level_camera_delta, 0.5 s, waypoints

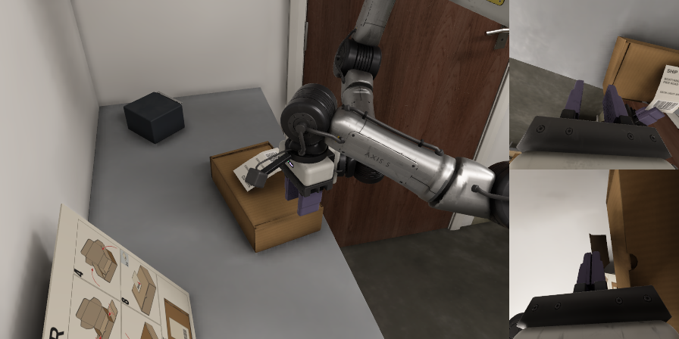R 65 577 759, -100 0 6, 0 100 0, 0. L 76 529 579, -2 100 -2, -42 1 91, 34. Base. Camera 686, -1 62 78, 100 1 0

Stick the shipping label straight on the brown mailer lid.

R500524500500500500499 L420515587499500502500 B500500500
